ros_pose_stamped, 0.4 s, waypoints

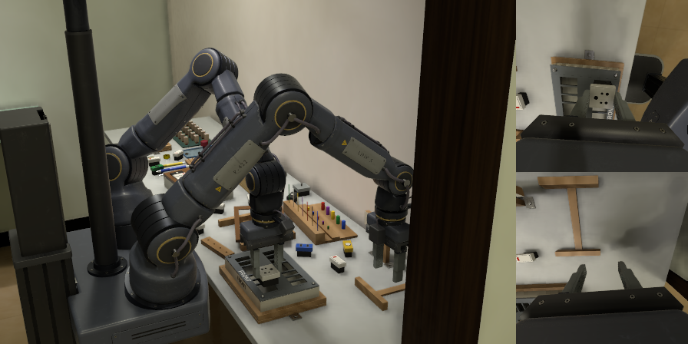R 534 -288 871, 0 0 -100, 5 -100 0, 59. L 303 -153 859, 0 0 -100, -100 0 0, 43. Base. Camera -200 -1285 1576, 37 86 -36, 92 -40 -2
right_pose: {position: {x: 0.5345, y: -0.2877, z: 0.8711}, orientation: {x: 1.000, y: 0.024, z: 0.001, w: 0.000}}
right_gripper: {position: 0.0593}
left_pose: {position: {x: 0.3025, y: -0.1527, z: 0.8595}, orientation: {x: -0.707, y: 0.707, z: 0.002, w: 0.002}}
left_gripper: {position: 0.0430}
base: {forward: 0.0000, left: 0.0000, turn_left: 0.000}

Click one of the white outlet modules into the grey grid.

right_pose: {position: {x: 0.5345, y: -0.2880, z: 0.8709}, orientation: {x: 1.000, y: 0.024, z: 0.001, w: 0.001}}
left_pose: {position: {x: 0.3030, y: -0.1513, z: 0.8595}, orientation: {x: -0.708, y: 0.707, z: 0.002, w: 0.002}}
left_gripper: {position: 0.0334}
base: {forward: -0.0001, left: 0.0002, turn_left: 0.000}
